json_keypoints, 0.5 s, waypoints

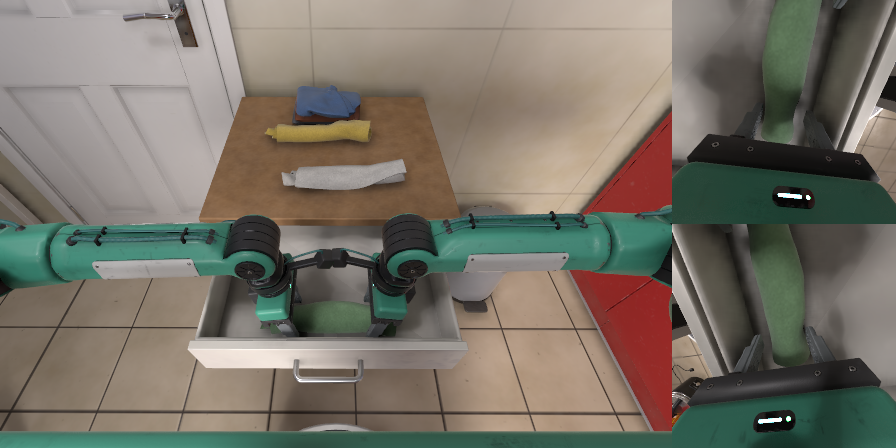R 394 -66 725, -5 17 -98, 100 -1 -5, 63. L 393 79 726, -4 -18 -98, -100 0 4, 61. Base. Head 0 50. Camera 132 0 1307, 64 0 -77, 0 -100 0
{"right": {"points": [400.2, -87.0, 843.3, 353.0, -65.9, 727.4, 435.5, -66.5, 723.2]}, "left": {"points": [398.1, 100.1, 843.9, 352.5, 78.9, 727.7, 433.4, 79.0, 724.2]}, "base": [0.0, 0.0, 0.000], "head": [0.000, 0.873]}

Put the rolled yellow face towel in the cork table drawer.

{"right": {"points": [429.4, -90.6, 972.5, 386.7, -69.5, 854.8, 469.4, -70.1, 853.8]}, "left": {"points": [421.7, 109.4, 973.2, 381.2, 87.9, 855.1, 462.2, 88.1, 855.1]}, "base": [0.1, 0.0, 0.000]}
